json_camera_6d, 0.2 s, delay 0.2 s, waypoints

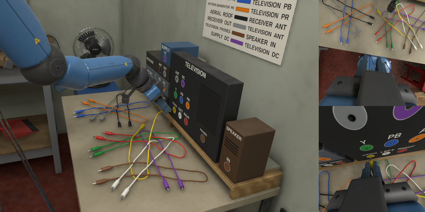R 23 9 983, 55 63 55, 37 41 -83, 11. L -324 -66 861, 35 77 54, 38 41 -83, 27. Base. Camera 1308, 5 -90 -43
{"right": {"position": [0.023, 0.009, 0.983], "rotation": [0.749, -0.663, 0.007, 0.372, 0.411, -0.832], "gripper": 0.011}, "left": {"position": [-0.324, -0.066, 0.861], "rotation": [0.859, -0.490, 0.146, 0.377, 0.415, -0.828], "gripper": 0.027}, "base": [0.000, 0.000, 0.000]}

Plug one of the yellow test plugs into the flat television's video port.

{"right": {"position": [0.042, 0.005, 0.990], "rotation": [0.753, -0.658, 0.024, 0.388, 0.413, -0.824], "gripper": 0.000}, "left": {"position": [-0.324, -0.066, 0.861], "rotation": [0.859, -0.490, 0.146, 0.377, 0.415, -0.828], "gripper": 0.027}, "base": [-0.001, 0.000, 0.000]}
